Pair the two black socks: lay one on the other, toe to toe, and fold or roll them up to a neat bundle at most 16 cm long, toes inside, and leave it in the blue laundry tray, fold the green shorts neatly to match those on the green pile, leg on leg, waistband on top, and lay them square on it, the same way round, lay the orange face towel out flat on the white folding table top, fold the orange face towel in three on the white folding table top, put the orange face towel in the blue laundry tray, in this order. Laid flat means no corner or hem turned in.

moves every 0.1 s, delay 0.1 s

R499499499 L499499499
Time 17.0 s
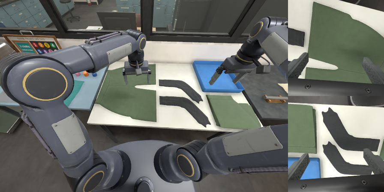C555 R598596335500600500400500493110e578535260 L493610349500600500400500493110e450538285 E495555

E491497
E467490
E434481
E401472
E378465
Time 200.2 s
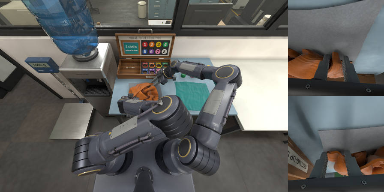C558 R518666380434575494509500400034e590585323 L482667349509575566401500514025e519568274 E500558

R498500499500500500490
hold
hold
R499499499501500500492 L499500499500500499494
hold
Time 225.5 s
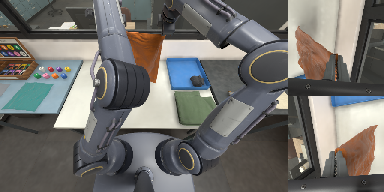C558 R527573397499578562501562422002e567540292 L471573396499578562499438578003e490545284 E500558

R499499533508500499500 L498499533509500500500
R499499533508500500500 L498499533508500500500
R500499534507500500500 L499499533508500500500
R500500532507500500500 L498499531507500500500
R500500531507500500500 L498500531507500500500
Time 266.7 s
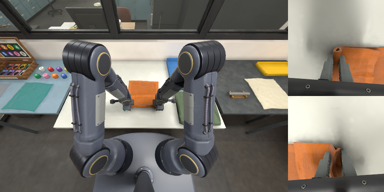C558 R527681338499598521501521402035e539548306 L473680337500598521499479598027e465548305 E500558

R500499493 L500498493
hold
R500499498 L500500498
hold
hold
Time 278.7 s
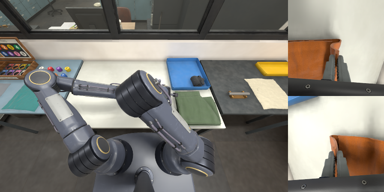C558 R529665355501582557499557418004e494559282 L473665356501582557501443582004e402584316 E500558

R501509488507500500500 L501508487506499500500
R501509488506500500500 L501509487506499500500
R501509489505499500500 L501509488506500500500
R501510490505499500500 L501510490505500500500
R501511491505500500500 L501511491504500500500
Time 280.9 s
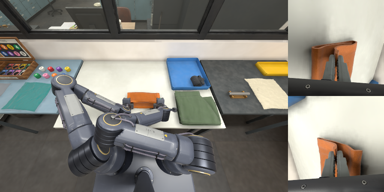C558 R529677345501571571500571429004e472592272 L473677345500571571500429571004e407600325 E500558

R500502496e502497503 L500502496
R500502497e502496504 L501502496
R500501497
hold
R501500499
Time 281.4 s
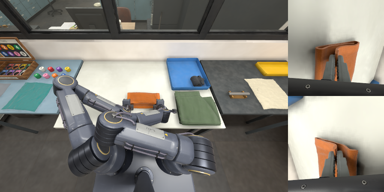C558 R529679344501571571500571429004e473591273 L473678344500571571500429571004e407602325 E500558

hold
R501499500500500500510 L500499499500500500510
R501498499500500500509 L500498499500500500509
R500498498500500500522 L501497498500500500522
R500497498 L501497498
R501497498 L501497498
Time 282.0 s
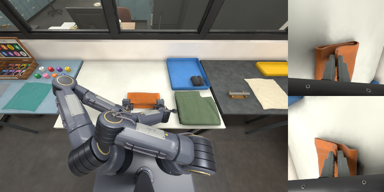C558 R529678344501571570500570429013e473590273 L473677344500571570500430571013e407601325 E500558

hold
hold
hold
hold
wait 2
R510499498 L491499497
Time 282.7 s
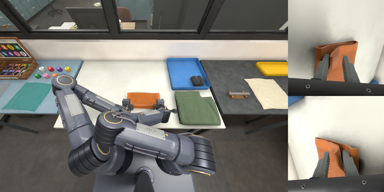C558 R529678344501571570500570429026e473590272 L473677344500571570500430571026e407601325 E500558

R519499497 L482499496
R523498496 L478498496
R521497498501500501508 L481497497501500500508
R517493500 L485493499
R511489501500500500514 L490489501500500500514
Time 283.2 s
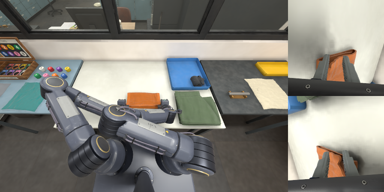C558 R538677343501571571500571429026e476592283 L464676342500571571500429571026e397595317 E500558

R506484502e505485501 L494483502
R504482503 L497481503
R502488502 L499487502
R501495500
hold
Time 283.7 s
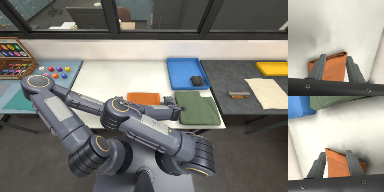C558 R540670344501571571500571429040e478585283 L461669344500571571500429571040e395586312 E500558

hold
hold
hold
R501497500 L501496501497497499500
R501494502500500500503 L501492503493494497503
R501492502 L501490503491492495500
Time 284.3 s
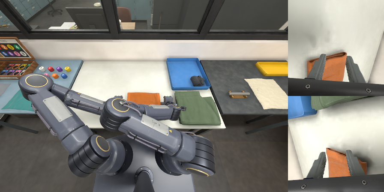C558 R540668345501571571500571429040e478584283 L461667345499575566494434575040e396582310 E500558

R500492502500500500505 L501490502491491494505
R501490502 L501489503490490494500
R501490502 L502489503489491494500
R501490502 L503490503488490494500
R501490503500500500504 L502490502488489493504e500491491
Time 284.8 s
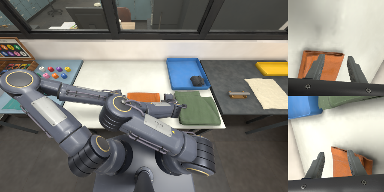C558 R540664346501571571500571429045e481577281 L461663347497586551475450583045e397572304 E500558

R501490503 L503491501488489493500e498495493
R500490504 L503492500488488493500e499497496
R500490504 L503493500489486494500e501499501
R501489504501500500504 L502493500490484495504e503501504
R501490504 L503494500491483496500
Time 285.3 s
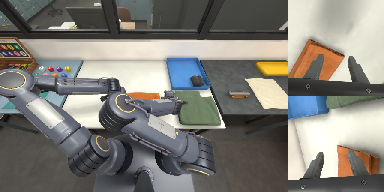C558 R540658349501570571500571430053e484570279 L462658347498596530446474580053e397570303 E500558

R501490504e505491497 L502494500492483497500
R501490504e505490497 L502495499493483497500
R500491503500500501503e506490497 L502495499493483497503
R500491503e506490497 L503496499493483497500
R501491504500500500500e506491496 L503496500493483497500
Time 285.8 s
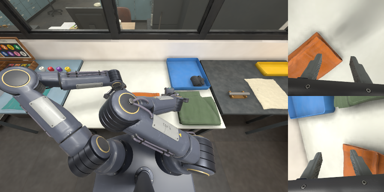C558 R540653351500571571499571429056e487565277 L463656348496599516424487564056e400571306 E500558

R500492504 L502496499494484497500
R501493503500500500503 L502497498494486497503
R501493503 L503497498494487498500
R501493503 L503498499494487498500
R500494503 L503499499495488498500
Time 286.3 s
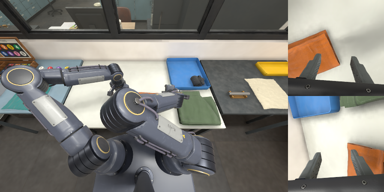C558 R540649353500571571500571429059e490560275 L464655347499600504409497542059e401571308 E500558

R500495502 L502499498496490498500
R501497501 L502499498498494499500
hold
hold
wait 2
R502501498500503502500
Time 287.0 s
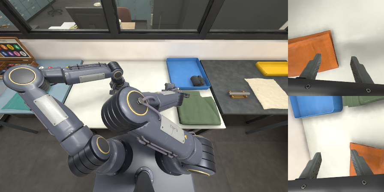C558 R540648354500571571500571429059e491559275 L465655347500600500406500533059e402571308 E500558

R502503497499507505500
R503506496497511509500e513487504
R503509494496515512500e520482506
R502512491495519514500e525479507
R501514488494523517500e530477508
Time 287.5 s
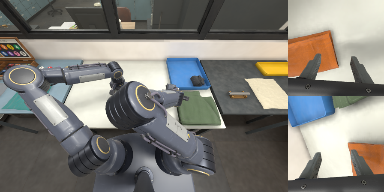C558 R541652352504575566472564429059e498552277 L465655347500600500406500533059e402571308 E500558

R499516485492527519500e537475510
R495518482489529520500 Le498505502
R491516481488529519500
R488513481488527518500
R486508483488525516500
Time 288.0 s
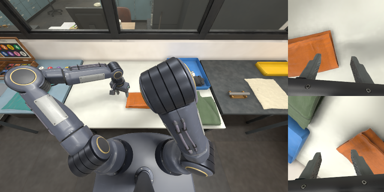C558 R538661344506586551424537446059e520540282 L465655347500600500406500533059e401573308 E500558

R486503487488523514500
R486497492490519511500e552491511
R488493497492515509500e548495509
R492489503494513508500e544498508
R495486506496512506500e540500506
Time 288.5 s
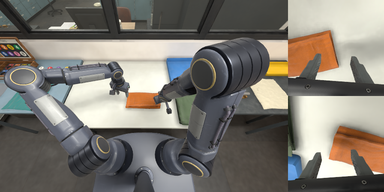C558 R530660340501594533404510474059e546536286 L465655347500600500406500533059e401572308 E500558

R497484509498511505500e536501504
R499483510499509504500e530501501
R501482510499508503500e526501499
R503483509500507502500e521501498
R503485508501506502500e517501498
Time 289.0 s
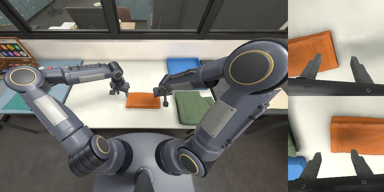C558 R530651346499595530400502493059e561536286 L465655347500600500406500533059e401572308 E500558

R503488506501505502500e512501498
R503491503501503501500e508501498
R501495501e504500500
Re501500501
hold
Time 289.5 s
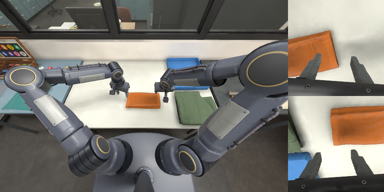C558 R531647348499595531400500498059e566536285 L465655347500600500406500533059e401572308 E500558

hold
L500499499
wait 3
R500500499
hold
hold
R497507501500501500500 L508503502503497499500
R493516503 L515507505506493499500
R491522505500501500500 L519512507509491499500
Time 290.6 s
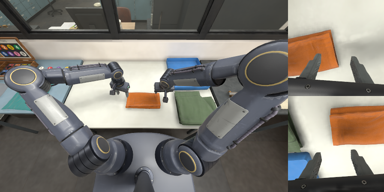C558 R530649348500595531400500499059e563537289 L467656348501600503405500530059e403572310 E500558

R492524505500501500497 L519515507510490499497
R492527504500501500500 L519518506511490498500
R493529504 L516520506511489498500
R493531502501501500500 L513522505512488498500e513508514
R495530501501502500500 L509523504511490498500
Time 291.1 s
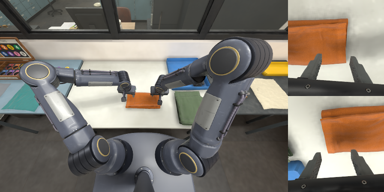C558 R525664351500595530400500501056e549543300 L476666352501598522401498511056e410574317 E500558

R496529500 L506525501507493498500
R498528500 L504526500
R499526499 L502525499501499499500
R500521499 L501521499501500500500
R500512498 L500513499
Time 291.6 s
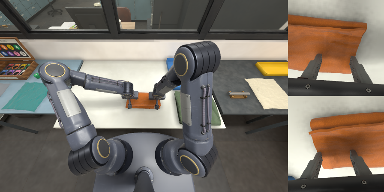C558 R524680352501595531400500502056e532551307 L479680352501595531400500502056e414582323 E500558

R501504499500500500497
R501500499500500500496 L500499499500500500497
R501500499500500500509 L500500499500500500508
R501500499500500500490
R501500499500500500503
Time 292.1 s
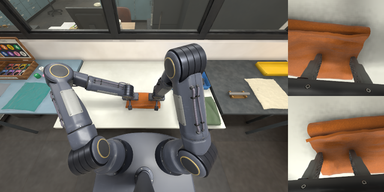C558 R524681352501595531400500502053e530552307 L479681353501595531400500502053e414582323 E500558

hold
hold
hold
hold
hold
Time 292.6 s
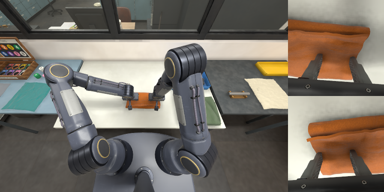C558 R524681352500595531400500502055e530552307 L478681353501595531400500502054e414582323 E500558

R500501498
R500502498 L500502500
hold
R500501499499500500492 L501501499500500500493
R499501499 L502500499
R498501499500500500490 L503501499500500500490
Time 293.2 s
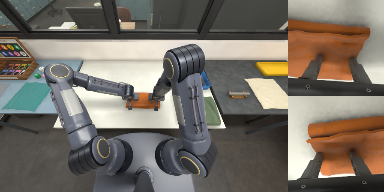C558 R524682352501595531400500502055e531552308 L479682353501595531400500502054e414583324 E500558

R497501499 L504501499
R497501499500500500490 L503501499500500500490
R498501499500500500490 L504500499500500500490
R498501499500500500490 L503500500500500500494
R498501499 L503501500500500498500
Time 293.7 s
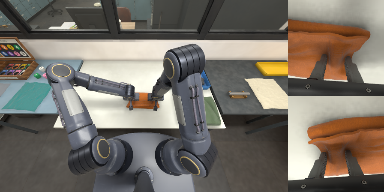C558 R522682352500595531400499502033e529552307 L480682353501595531400500502031e415583324 E500558

R498501499500500501490 L503501499500501497493
R497501499500500502490 L504500499500501496500
R499501499500500502494 L503500499500501497493
R498500499 L504500499500502497500
R498501499500499502490 L504500500500502496490
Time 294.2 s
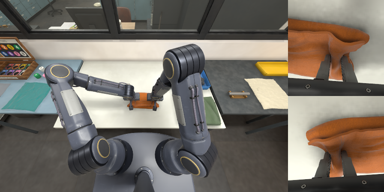C558 R520682352497595531400497501021e529552307 L482682353506595531400505504020e413584324 E500558

R497501500500499502490 L504500500500501496490
R498501500499499502492 L503501499500501496492
L502501499500501496500e492508498
R500501499500500501500 L501501499499501497500
hold
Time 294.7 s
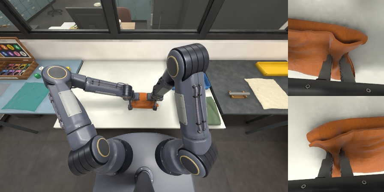C558 R519682352495595531400494500013e532552308 L483681353513594531401512506015e410585322 E500558

L501501499500500499500
hold
hold
hold
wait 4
R500495499500499501500 L501496499
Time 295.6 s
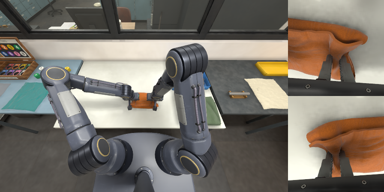C558 R519682352494595531400494501013e531552308 L483681353514594531401513506015e409585322 E500558

R500489499 L501490499500500499500
R500485499500499501500 L501485499500501499500
R500482499 L501482499500501499500
R500481500500499501500 L501481500500500499500
R501480501501499502500 L500480500500500499500
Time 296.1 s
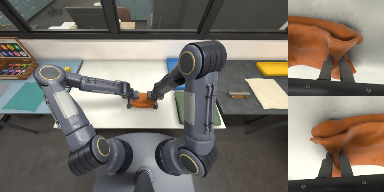C558 R519674352492595531400492499013e543548306 L483674353516594530401515507014e408580318 E500558

R501480502 L500479501501500499500
R500479503501499501500 L500479503501500499500
R500479504 L501479504
R500481505500499501500e525498496 L500481505500500499500e496494493
R500482506500499502500 L500481505501500499500e496496494
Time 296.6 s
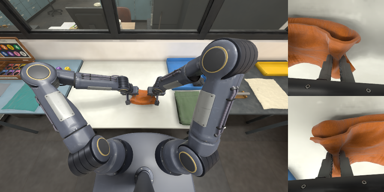C558 R519662354490594532401490498013e556544302 L483662355518593531402517507014e406574314 E500558

R500482506 L500483505
R500484506501499501500 L500484505
R500487505 L500487504500500499500
L501493502
R500497500
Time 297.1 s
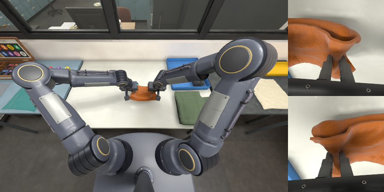C558 R519656357488594532401489497013e562543299 L483656357519593531402518507014e405571311 E500558

L500499499
hold
hold
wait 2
B500497500
B501489499
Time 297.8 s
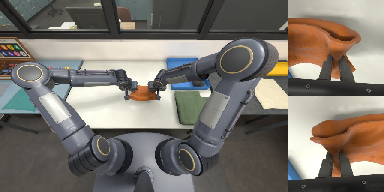C558 R519656357488594532401489497013e563543299 L484656357520593531402518507014e406571311 E500558

B502476497
B502463495
B503451494
B504444493
B504438492
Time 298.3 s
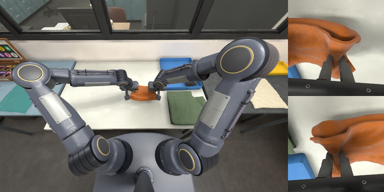C558 R519656357488594532401489497013e563543299 L484656357519593531402518507014e406571311 E500558

B504437492
B504440493
B504444493
B503452494
B502463495
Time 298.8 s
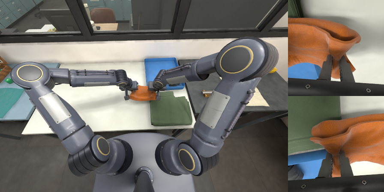C558 R518656357488594532401488497013e559543299 L483656357519593531402518507014e402571311 E500558

B501475497
B501489498
hold
hold
hold
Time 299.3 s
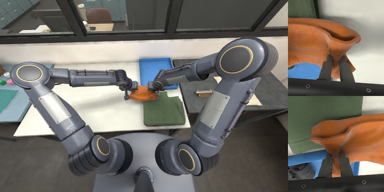C558 R519656357488594532401489497013e562543299 L483656357520593531402518507014e406571311 E500558

L502499499
hold
hold
hold
R504498506 L504497506
R508496514501500500500 L508496513501500500500
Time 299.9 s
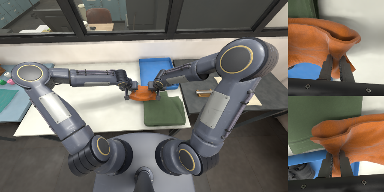C558 R519656358488594532401489497013e563544300 L484656358519593532402518507014e406571312 E500558

R510495518 L510495518502500500500
R510494519502499500500 L511495519
R511494521 L511495520502499500500
R512495522502500500500 L511495521502499500500
R513495523502500501500 L512494523502500500500e511509513
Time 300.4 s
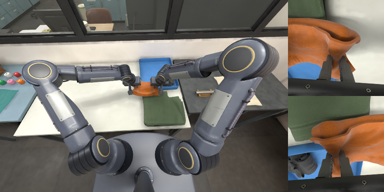C558 R524654368488593534401489496013e567546302 L489654368519592534402518506014e412574317 E500558

R512494524502499501500 L512494523502500500500e512511513
R512495525502499500500 L512495524502499500500
R512496526503500500500 L513496526503499500500
R513497527503500500500 L513497527
R514497529 L513498527503500500500
